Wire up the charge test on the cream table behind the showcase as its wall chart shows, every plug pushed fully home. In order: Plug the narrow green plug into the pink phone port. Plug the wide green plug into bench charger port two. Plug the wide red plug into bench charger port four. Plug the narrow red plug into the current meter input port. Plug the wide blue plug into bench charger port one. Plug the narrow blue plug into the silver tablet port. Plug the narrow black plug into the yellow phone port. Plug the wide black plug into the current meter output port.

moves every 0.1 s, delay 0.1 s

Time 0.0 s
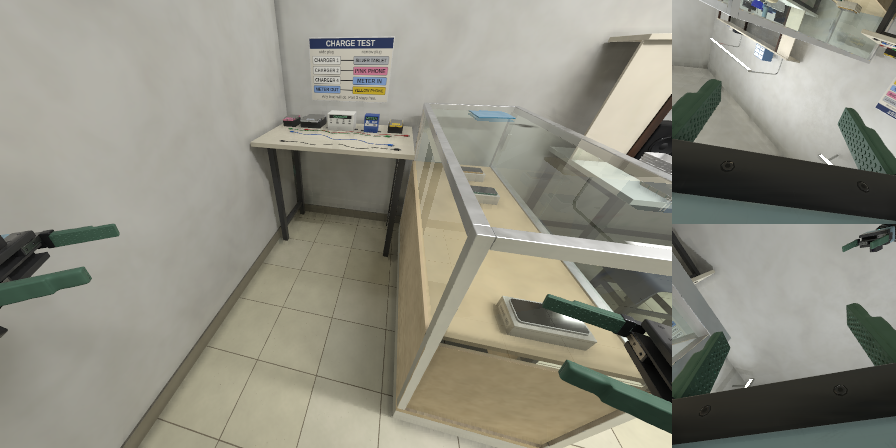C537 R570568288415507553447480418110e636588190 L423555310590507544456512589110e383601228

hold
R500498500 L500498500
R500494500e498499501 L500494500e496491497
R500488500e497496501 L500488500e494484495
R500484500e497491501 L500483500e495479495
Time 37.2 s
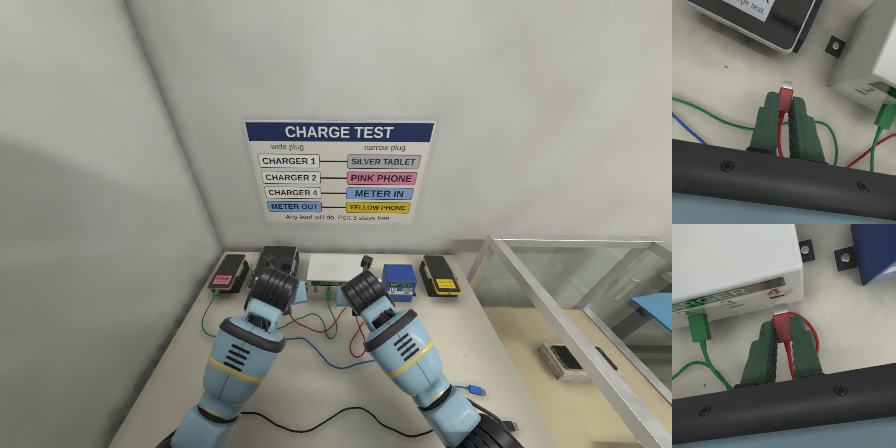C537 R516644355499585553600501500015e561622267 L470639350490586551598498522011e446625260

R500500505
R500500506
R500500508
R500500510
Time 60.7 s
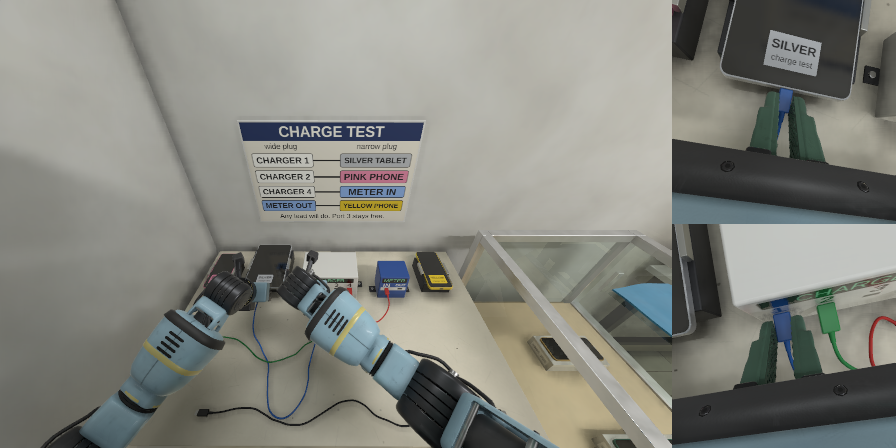C537 R481644362498581559600501503015e543607282 L448645362501578562600499500011e412618262

R500501501 L500500504
R500501497 L500500499
R500501496 L500500499502500500500
L500500499
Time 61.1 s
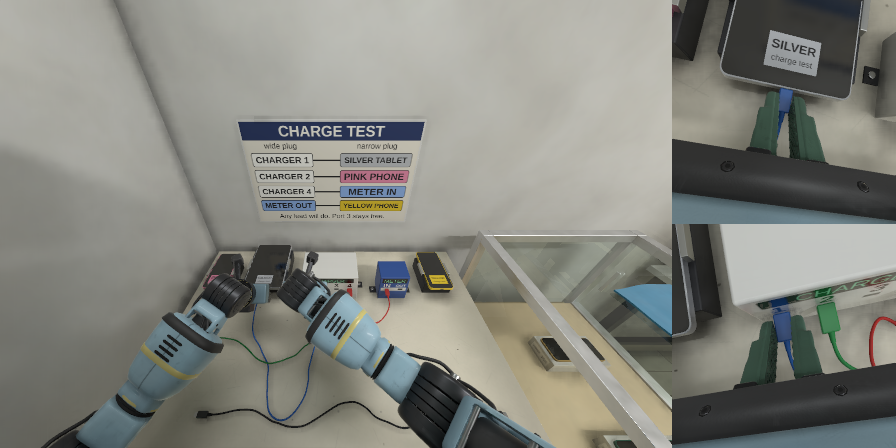C537 R481644360497580560600501503015e544608280 L448645360501577563600499500011e411619260

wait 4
L500500498
hold
hold
R500501496499500499514 L500500498500500500517
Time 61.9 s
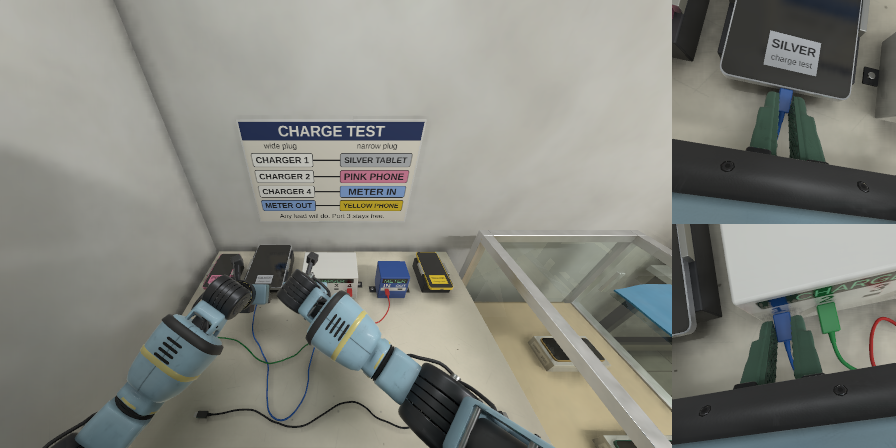C537 R481644361497580561600501503015e544608280 L448645360501577564600499500011e411619259

R500500496 L500499497
R500496495499500500500 L500496496
R502492493 L500493495
R509491487500503500500 L499491490499498500500
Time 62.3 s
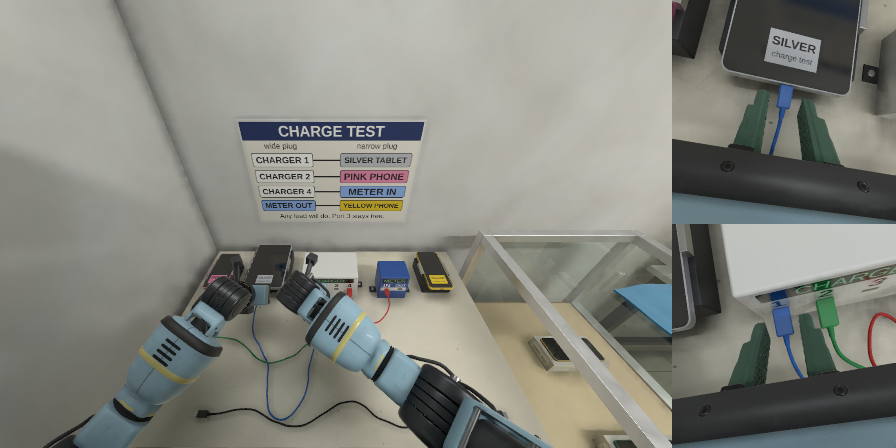C537 R481643360498580560600501503029e544609280 L448644360501577564600499500028e411619259

R519491482500506500505 L497490485499495500506
R531494477500509500500 L495493480499491500500
R540499474500512500500e526519484 L495499477499488499500
R544503473499514500500e527518482 L495502475499487499500
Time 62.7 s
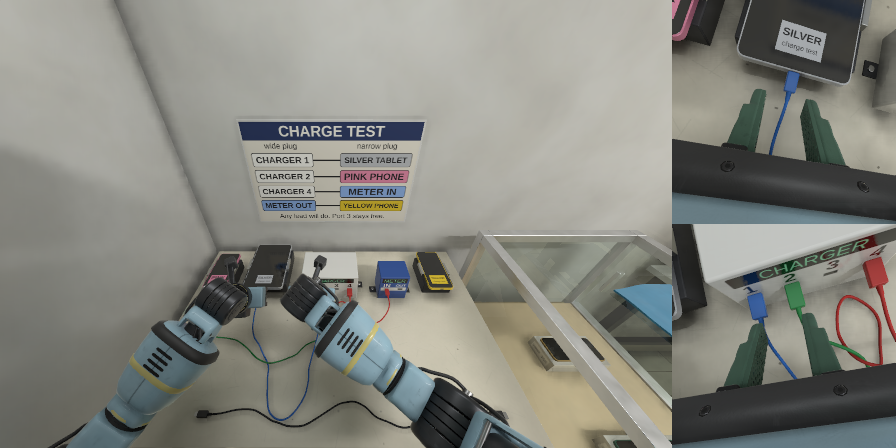C537 R490640352502580560600501495034e550614275 L446640353496577563600498508034e410620256

R546504473499515500500e526517479 L493503475498486499500
R546503472500515500500e525516478 L492503475498485499500
R546504472500515500500 L493504474499485499500
R546504472499515500500 L493504474499486499500e505506485
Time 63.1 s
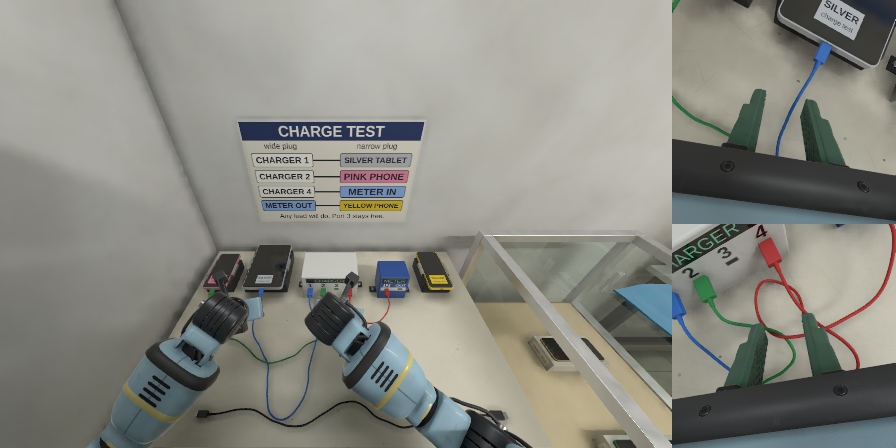C537 R509641340514581558596502474034e562622267 L444641342485579559596497529034e413624248

R546503472499514499500 L493503475498486499500e505505487
R546503473500514499500 L494504474498485500500e507505486
R546504473500515500500 L494504474498485500500e508506485
R547503472500515500500 L494503474498486499500
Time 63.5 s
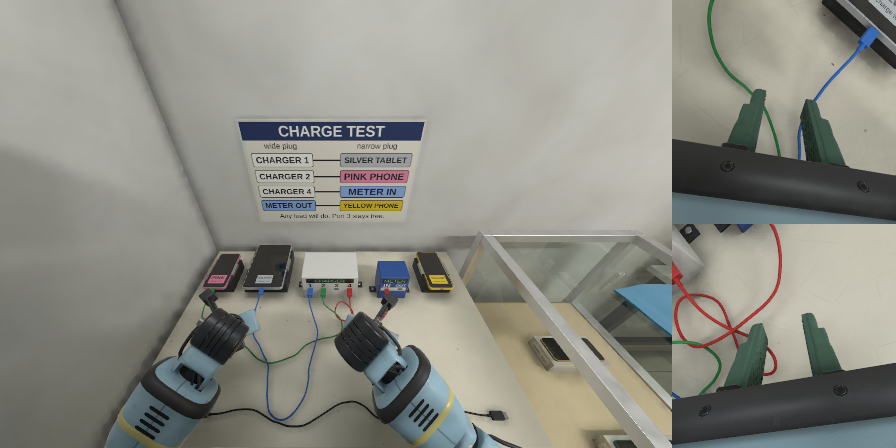C537 R530643329525581553589502454034e573627256 L441643331474581553587496549034e415627242

R546504471499515500500 L493504474498486499500
R546503472499515499500 L493503474499485499500
R546503471500514499500e513505464 L493504473499485499500
R545503472500514500500e500506454 L494504473498486499500
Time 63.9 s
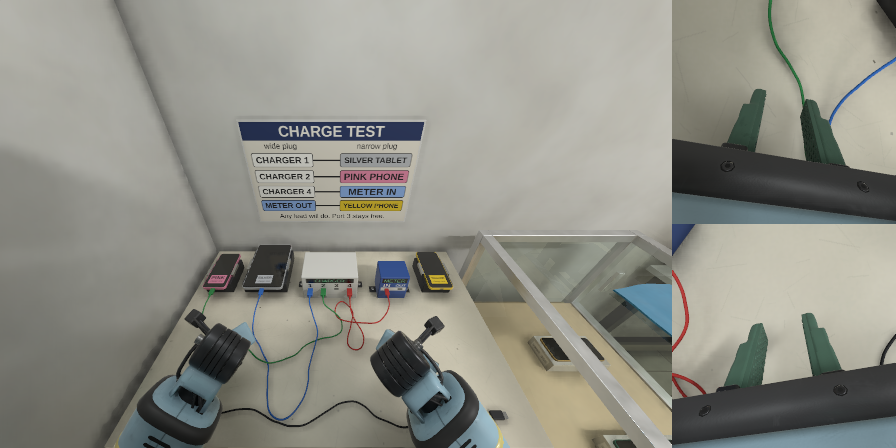C537 R550644316536582545576502435034e584629244 L438644319464582544574496567034e419629235

R544503471499515500500e489506451 L494504473498485500500
R541503473500515500500e482503455 L494503475499485500500
R539505474500515500500e475502458 L494505474498485499500e515504482
R534504478500516499500e470501468 L494504475498486499500e522504479
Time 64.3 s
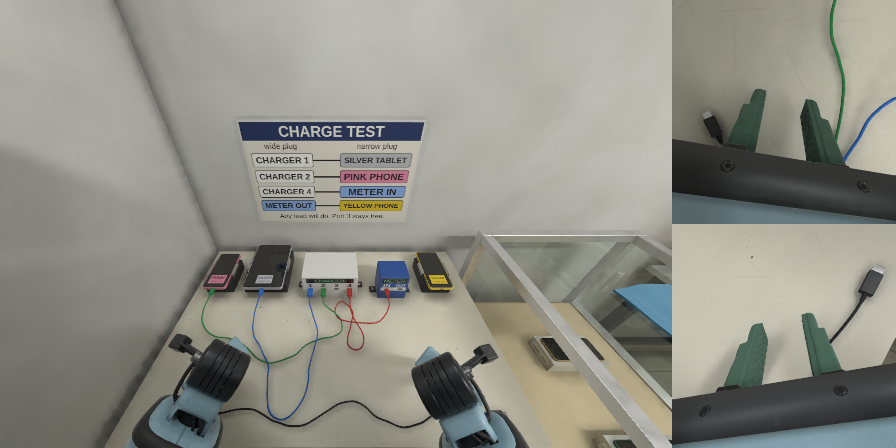C537 R570646304544582535560502420034e581632223 L435646307457584533557497582034e423630228

R529506480499517499500e468500479 L495505475498486499500e527504478
R525506482499517500500e469499486 L495505476499486499500e528503479
R522505485500516500500e473499492 L496505478499487500500e526501481
R516504489500512499500e479498496 L497503483499490500500e521500486
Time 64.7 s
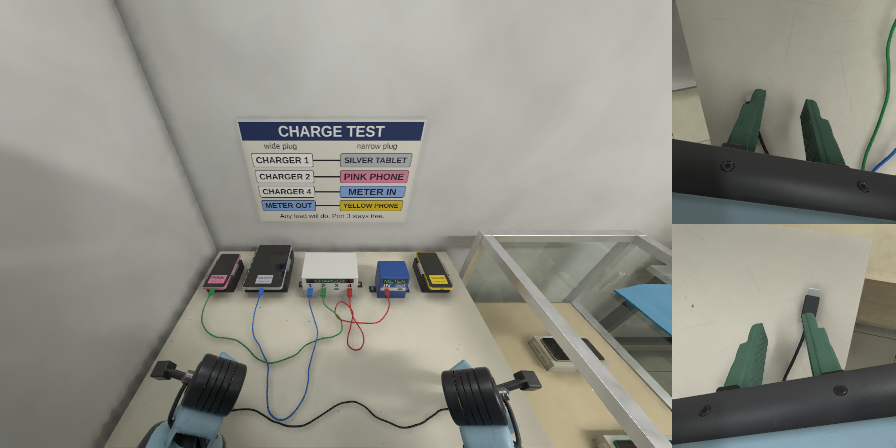C537 R584648295551583523538502408034e568631212 L433648296453585521537498593034e434632218

R510503493500508499500e485498498 L498502489499494500500e516499491
R504502496500504500500e492499499 L499501495499497500500
hold
hold
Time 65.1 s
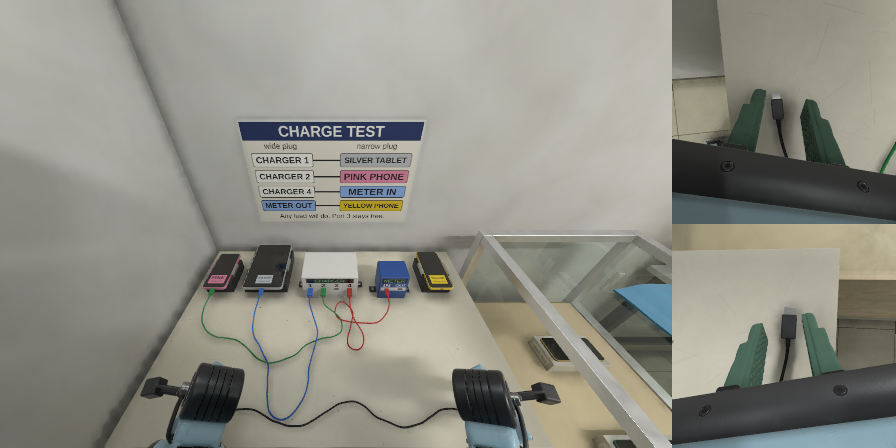C537 R589649292554583515525501403034e562631211 L432649291451586515527499596034e441632214

hold
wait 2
L500501501
hold
L500500501
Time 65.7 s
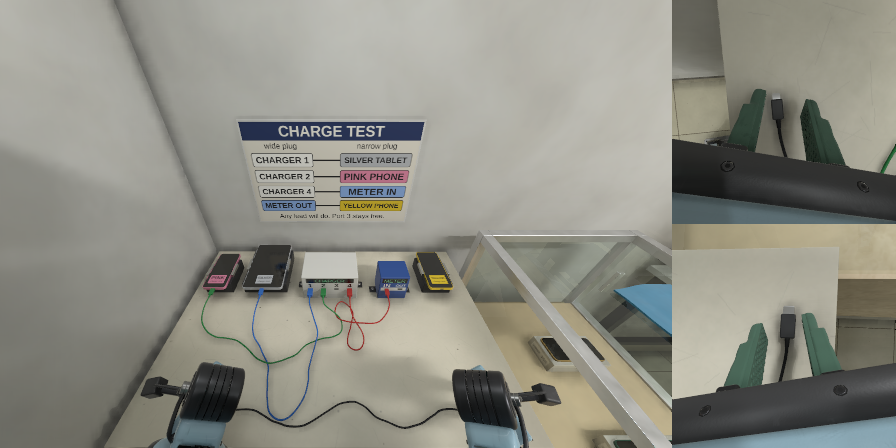C537 R589649292554583515525501403034e562631211 L432649291451586515527499596034e441632214

hold
hold
R501502500500504500500e501501504 L501503499500497500500e508500498
R501505500500508500500e501501508 L502506498500494500500e515499498
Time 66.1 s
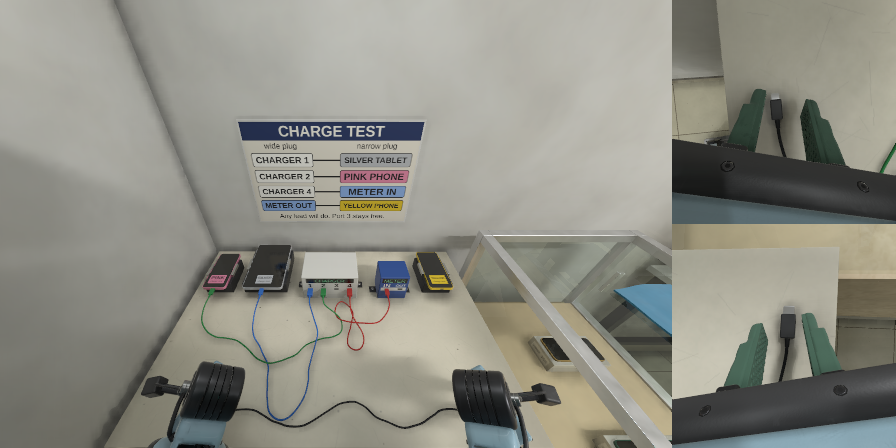C537 R589649292554583515525501403034e562631211 L432649291451586515527499596034e441632214

R502508500500512500500e497501512 L504510498500492500500e514499499
R502509500500515500500e497502514 L504512498501492500500e505500501
R501511500499513500500e497502511 L502511498500494500500
R501510500500508500500 L500509499500497500500
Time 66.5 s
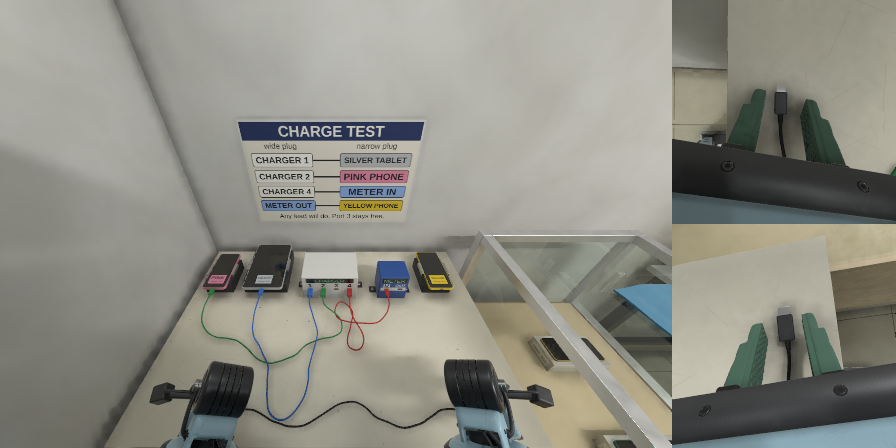C537 R590653291556583504506501400034e561631215 L433654290449586509515499599034e446632214

R501508499 L500506500
R500507499 L500505499
hold
L500502500
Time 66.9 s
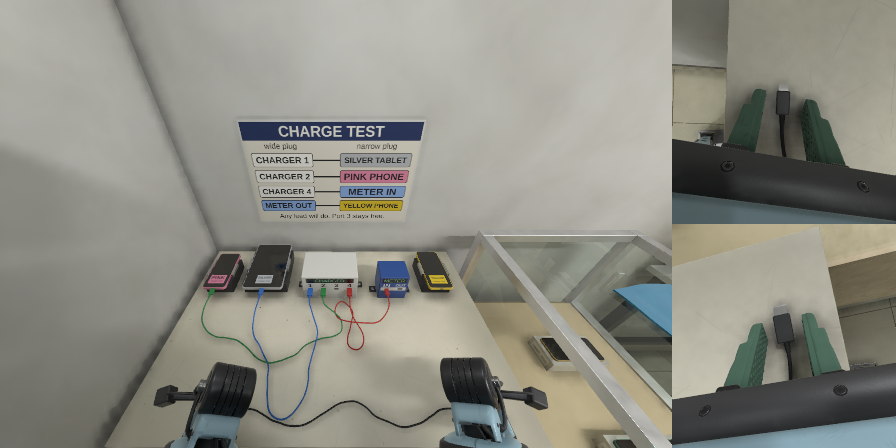C537 R590656292556583502501501400034e560632217 L433656291449586508514498599034e446632214

hold
hold
R499502500500500500466 L500502500500500500466
hold
hold
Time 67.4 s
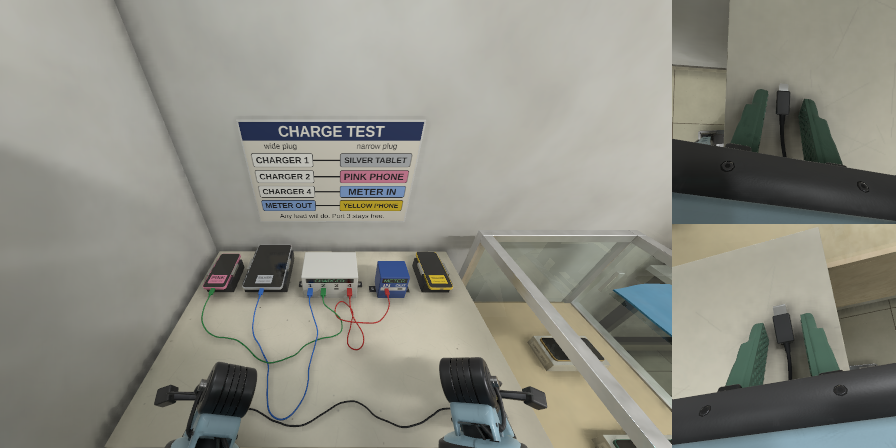C537 R590656292557582501501501400025e560632217 L433656291449585508514499599023e446632214

R500502501
hold
hold
R500500501 L500501500
R500497502500499501500 L500498501
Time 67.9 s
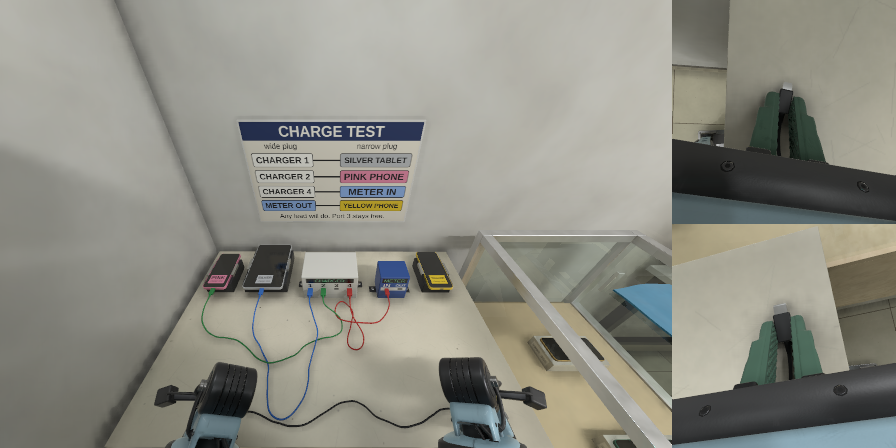C537 R590656292557582501501501400015e560632217 L433656290449586508514499599011e446632214

R498492507500496501500 L502494503500502500500
R496488513500491500500 L505489506500504500500
R494489518500487499500 L509488510500507500500
R492491523500484500500e503501509 L512490516500510500500
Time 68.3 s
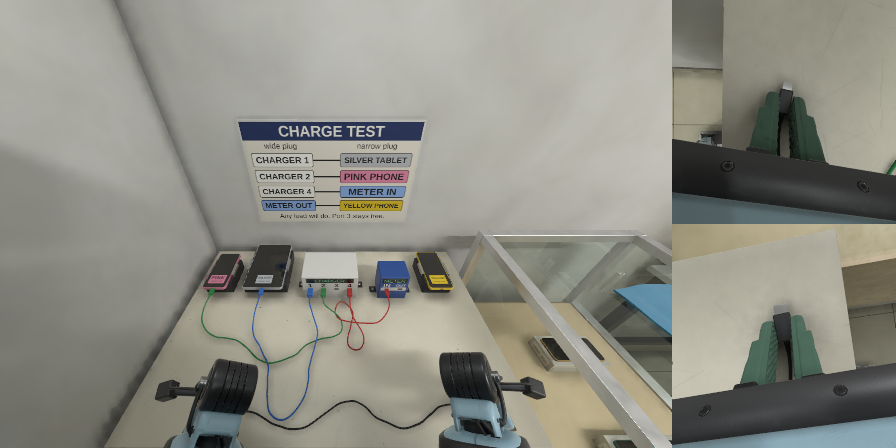C537 R589652295556583507510501401015e561632219 L435653292449586510518499598011e446632215

R490492526500482500500e503501510 L514491519500511500500
R489492528500481500500e501501511 L516492520500511500500e497501518
R490493527500481500500e503501511 L517492521500511500500
R489492527501481500500 L519491523500511499500
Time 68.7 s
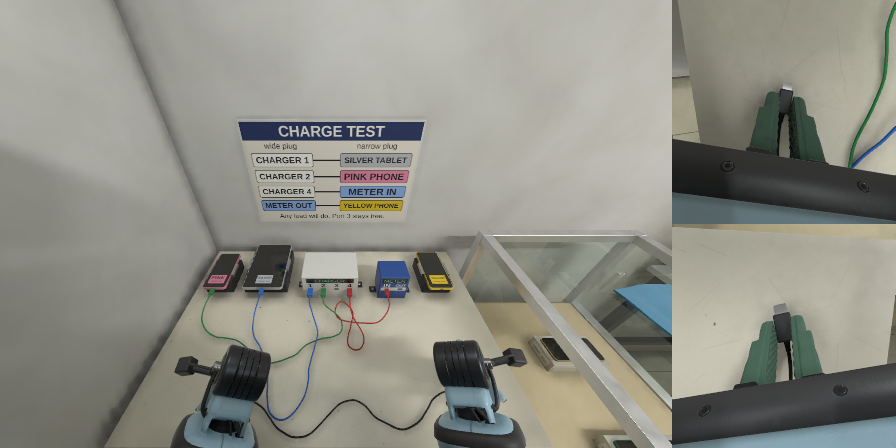C537 R584649307552582521537501407015e562632223 L441649300451585519534499594011e446632222

R490491526501481500500 L521491525500511499500
R490491527500481500500 L522491527500511500500
R489491527500481500500 L523491527500510500500
R489491526500482501500 L522491527500510500500
